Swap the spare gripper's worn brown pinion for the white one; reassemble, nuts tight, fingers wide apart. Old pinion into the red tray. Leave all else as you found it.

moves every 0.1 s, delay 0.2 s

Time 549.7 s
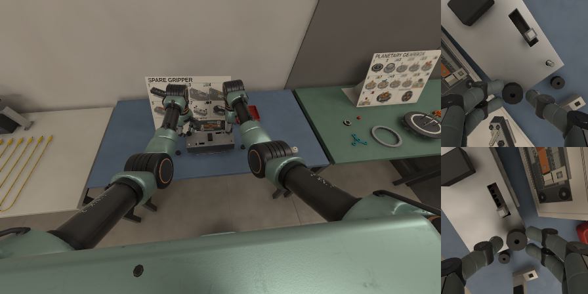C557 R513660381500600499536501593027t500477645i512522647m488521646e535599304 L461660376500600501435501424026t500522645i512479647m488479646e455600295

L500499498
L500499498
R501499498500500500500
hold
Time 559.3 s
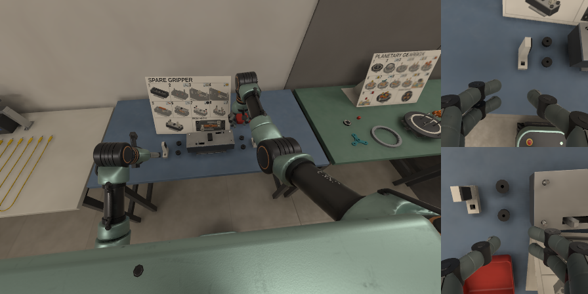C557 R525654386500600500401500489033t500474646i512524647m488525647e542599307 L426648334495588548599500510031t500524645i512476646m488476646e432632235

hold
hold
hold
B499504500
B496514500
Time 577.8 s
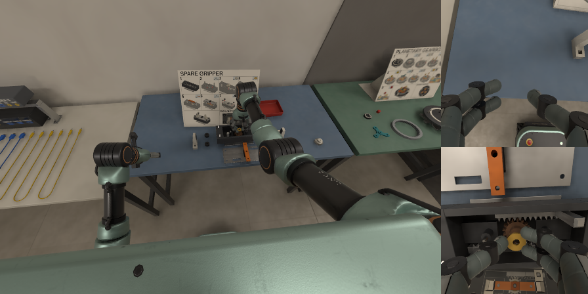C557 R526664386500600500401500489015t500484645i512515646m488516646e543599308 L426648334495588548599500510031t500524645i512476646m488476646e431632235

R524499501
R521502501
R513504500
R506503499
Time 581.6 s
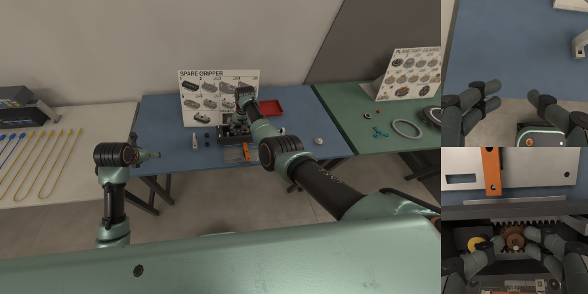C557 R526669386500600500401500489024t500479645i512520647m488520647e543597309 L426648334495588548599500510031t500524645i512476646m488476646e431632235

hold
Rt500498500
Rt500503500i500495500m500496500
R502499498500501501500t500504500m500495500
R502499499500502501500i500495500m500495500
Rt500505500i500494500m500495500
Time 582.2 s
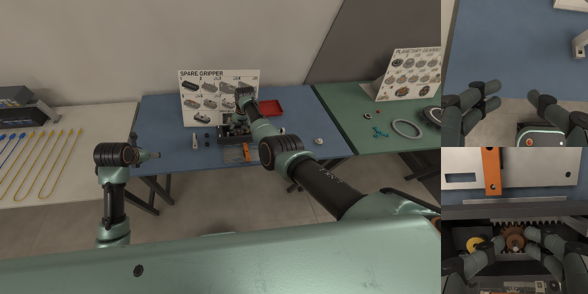C557 R526670386500600500401500488023t500480645i512519647m488520647e543597309 L426648334495588548599500510031t500524645i512476646m488476646e432632235

Rt500504500i500495500m500500499
Rt500500501i500499500m500499500
R500498498t500507497i500494497m500494498
R500492498t500514494i500489495m500488496
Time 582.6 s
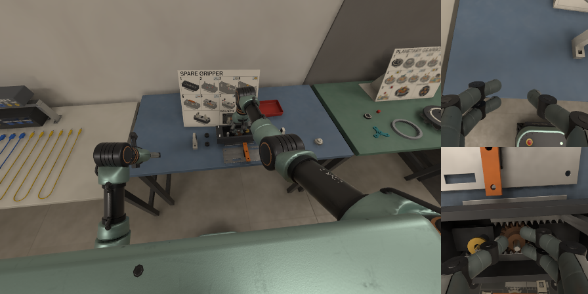C557 R526670386499600500401499490014t500484646i512515647m488516647e544597309 L426648334495588548599500510031t500524645i512476646m488476646e431632235

R501485498t500513494m500490496
R501479499t500514493i500489495m500490496
R501475498t500513494
R501471498t500513494m500490496
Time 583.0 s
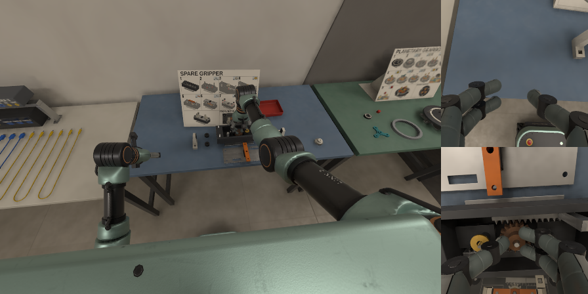C557 R526667386499600500401499490011t500486645i512513646m488514646e543598308 L426648334495588547599500510031t500524645i512476646m488476646e431632235

R504472499t500513494i500488495m500489496
R517478500t500514494
R531486500t500514493
R543493499t500515493
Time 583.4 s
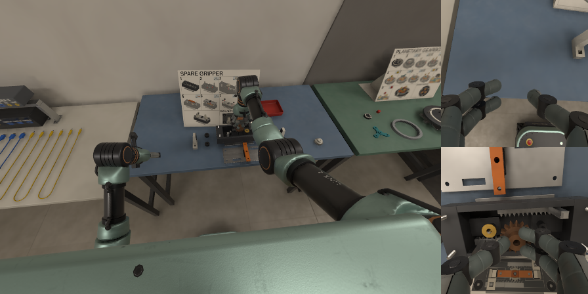C557 R527656386499600500401499490010t500486645i512513646m488514646e543599307 L426648334495588548599500510031t500524645i512476646m488476646e432632235

R548497500i500487495m500488496
R551499500m500488495
R546499500t500516493m500487495
R536499500t500516492i500486494
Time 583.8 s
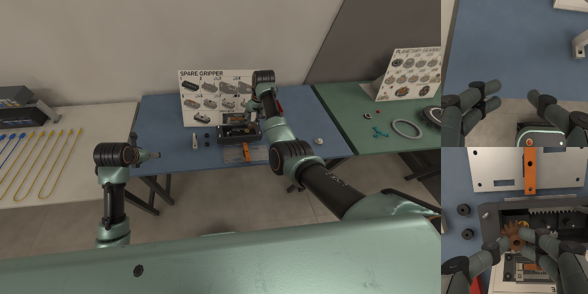C557 R543652386499600500401499490010t500486645i512513646m488514646e553602307 L426648334495588548599500510031t500524645i512476646m488476646e431632235

R525499499
R513499499
Rt500517492i500485494m500486495
Rm500486494
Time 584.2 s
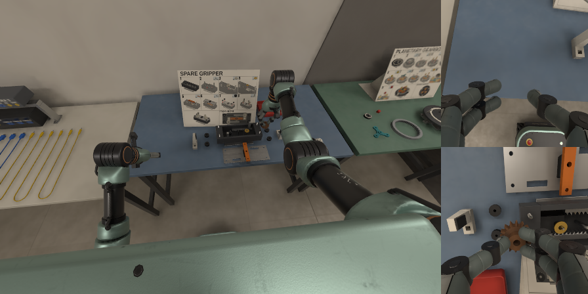C557 R559652387499600500401499490010t500486644i512513646m488514646e562602307 L426648334495588548599500510031t500524645i512476646m488476646e431632235

Rt500518491
Ri500484493m500485494
hold
hold
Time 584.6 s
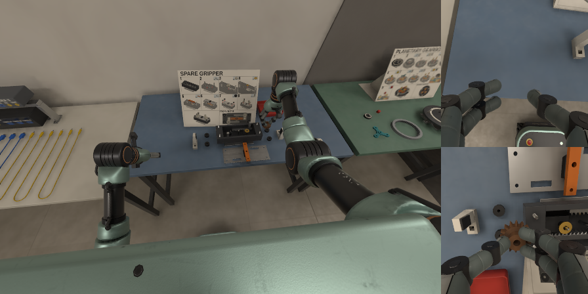C557 R560652387499600500401499490010t500487644i512513646m488514646e563602308 L426648334495588548599500510031t500524645i512476646m488476646e431632235

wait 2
B503499500
B512494500
B524488500
R501502503 B536482500
B546478499
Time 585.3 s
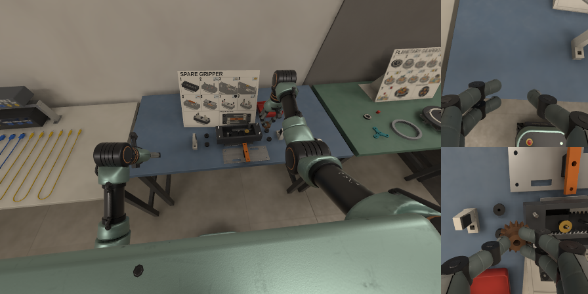C556 R561652388500600500401500490010t500487644i512513646m488514646e564602309 L426648335495588548599500510031t500524645i512476646m488476646e432632237

B552475499
B555474499
B554474499
B550476499
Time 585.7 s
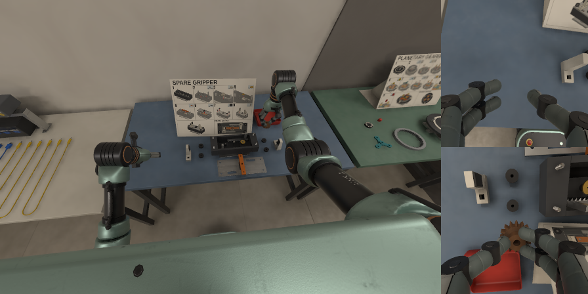C557 R560652387499600500401499490010t500487644i512513646m488514646e563602308 L426648335495588548599500510031t500524645i512476646m488476646e431632235

B542480500
B533484500
B522489500
B510495499
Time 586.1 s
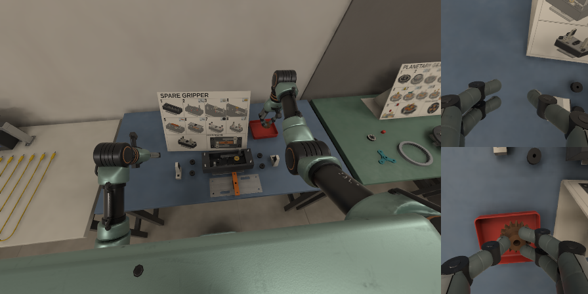C557 R560653386499600500401499490010t500487644i512513646m488514646e563602306 L426648334495588547599500510031t500524645i512476646m488476646e431632234

hold
hold
hold
hold
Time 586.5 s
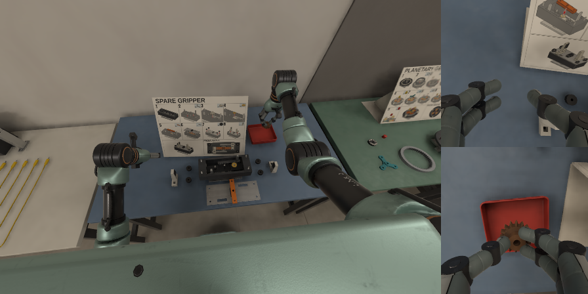C557 R560652386499600500401499490010t500487644i512513646m488514646e563603306 L426648333495588547599500510031t500524645i512476646m488476646e431632233

hold
hold
hold
hold
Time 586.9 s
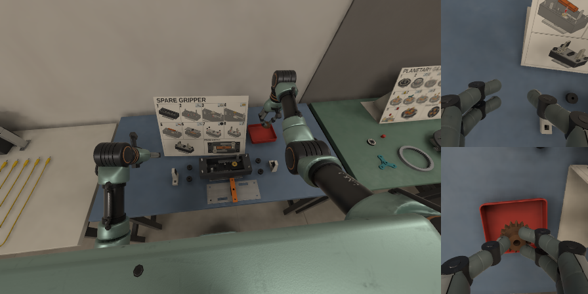C557 R560652387499600500401499490010t500487644i512513646m488514646e563602308 L426648334495588547599500510031t500524645i512476646m488476646e431632235

hold
R500510502
R500523505
R500535505501500501500
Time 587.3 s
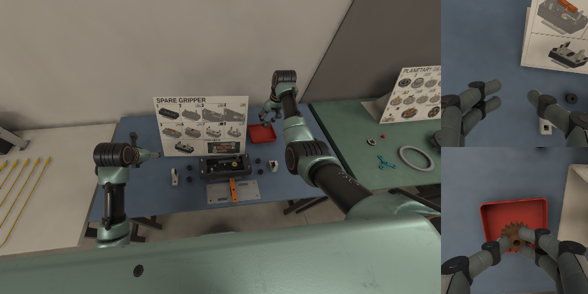C557 R560652387499600500401499490010t500487644i512513646m488514646e563602308 L426648334495588548599500510031t500524645i512476646m488476646e431632235

R500541502
R501537499
R500527499502500501500
R500519499
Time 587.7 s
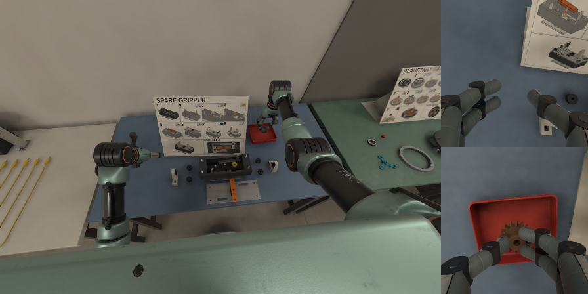C557 R560667389499600500401499490010t500487644i512513646m488514646e562600309 L426648334495588548599500510031t500524645i512476646m488476646e431632235

R500512498
R500504499501500500500
hold
hold
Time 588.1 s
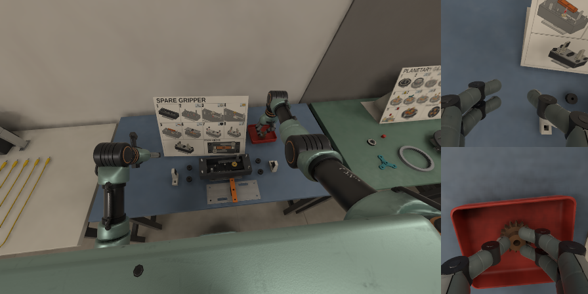C557 R560676389498600501401498490010t500487644i512513646m488514646e562598311 L426648334495588548599500510031t500524645i512476646m488476646e431632235

Rt500514494i500488496m500489496
Rt500505498i500496499m500496499
R500498498t500499500i500501500m500501500
Rt500498500i500502500m500502500
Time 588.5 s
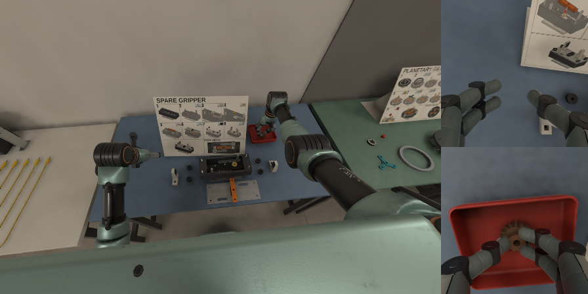C557 R560676389498600502401498490010t500486644i512513646m488514646e562598311 L426648334495588548599500510031t500524645i512476646m488476646e431632235

Rt500497500i500503500m500503500
R500497499t500497500i500504500m500504500
R500488499t500497500
R501478497i500503500m500503500
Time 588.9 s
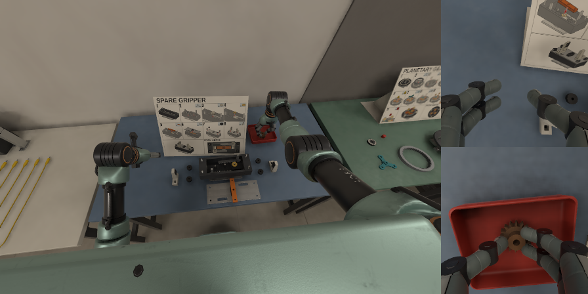C557 R560676389498600502401498490016t500483645i512516647m488516646e562599310 L426648334495588548599500510031t500524645i512476646m488476646e431632235

R507478491t500498500i500502500
R514484484t500498500i500502500
R525491473m500501500
R535495462499500499500
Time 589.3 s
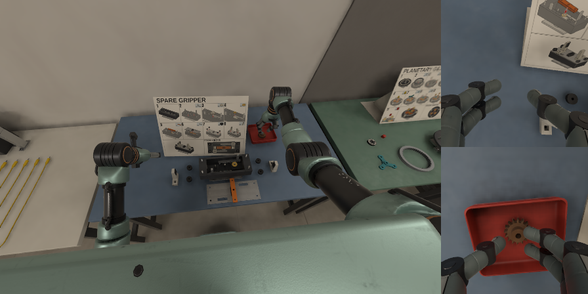C557 R562669387498600502401498490022t500480645i512519647m488520646e564603307 L426648334495588548599500510031t500524645i512476646m488476646e432632235

R541498456
R543499454
R545500452499499500500
R544500453t500499501
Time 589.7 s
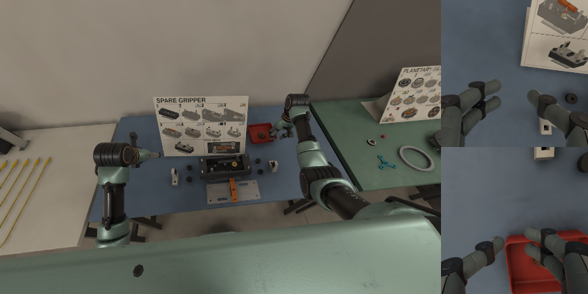C557 R577667371499600502401499490024t500479645i512520647m488520647e575615293 L426648334495588548599500510031t500524645i512476646m488476646e431632235

R543499454499500500500
R543499455
R543500454
R543500454499500500500
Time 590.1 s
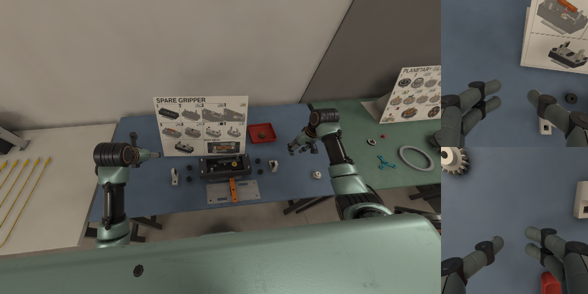C557 R596667351499600501401499489025t500478646i512520647m488520647e597618274 L426648335495588548599500510031t500524645i512476646m488476646e431632235

R538501459
R530504467
R518509479
R509512489500500499500
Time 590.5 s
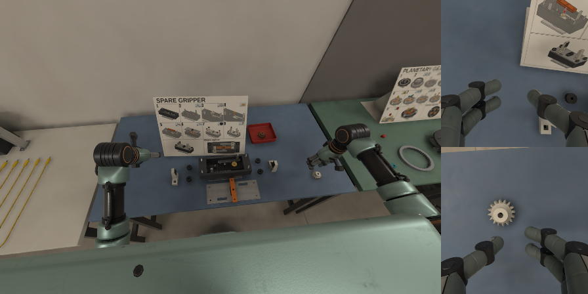C557 R614668334500600501401500489025t500478646i512520647m488520647e620604256 L426648335495588548599500510031t500524645i512476646m488476646e431632236

R503508496
hold
hold
hold
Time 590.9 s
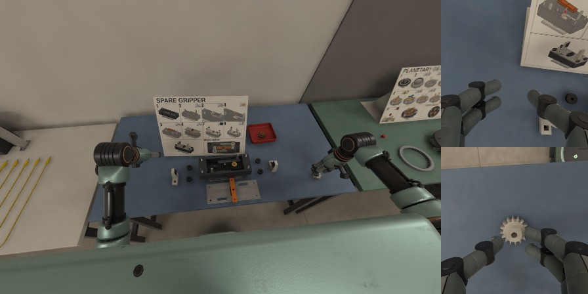C557 R618672329500600500401500489025t500478646i512520647m488520647e625599251 L426648335495588547599500510031t500524645i512476646m488476646e431632236

R501504498500499500500
R501510498499498500500
R500511499
R499508499500499500500
R500504498
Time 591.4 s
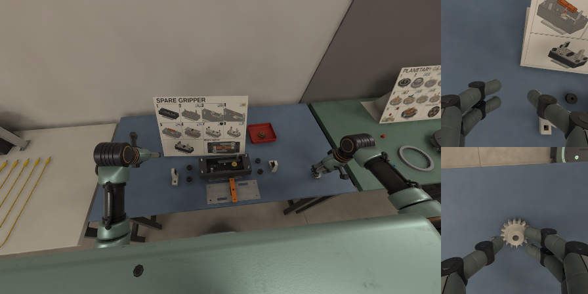C557 R618675329500600500401500488025t500478646i512520647m488520647e624601251 L426648335495588548599500510031t500524645i512476646m488476646e431632236

R500501498
hold
hold
R499498499500501500500t500505500i500496500m500496500
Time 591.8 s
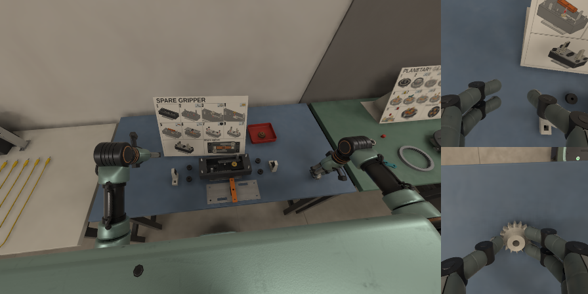C557 R618677329500600500401500487025t500478646i512520647m488520646e622603251 L426648335495588548599500510031t500524645i512476646m488476646e431632236

R499498499500502500500t500506500i500495500m500495500
Rt500506500i500495500
R500499499t500506500i500495500m500495500
Rt500506500i500495500m500495500
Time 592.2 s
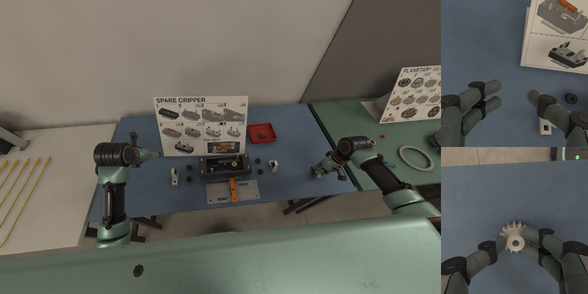C557 R618677329500600500401500489017t500483646i512517647m488517647e622603251 L426648335495588548599500510031t500524645i512476646m488476646e431632236

R499498499t500501499i500495500m500500499
R499490499t500508496i500495498m500494497
R500480499t500516492i500490495m500488495
R500469500t500517492i500490495m500487495
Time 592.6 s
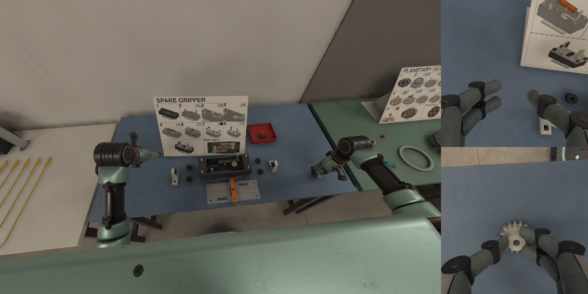C557 R618677329500600500401500489013t500484646i512513647m488516647e622603251 L426648335495588548599500510031t500524645i512476646m488476646e431632236

R499462500t500515494m500488496
R499462499
R499465499t500515494i500490496m500488496
R499472498t500514494
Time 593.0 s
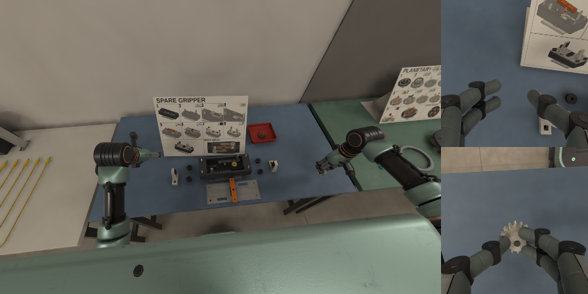C557 R618663329500600500401500489010t500487645i512513646m488515646e629593252 L426648335495588548599500510031t500524645i512476646m488476646e431632236

R499479499
R499489499
hold
hold
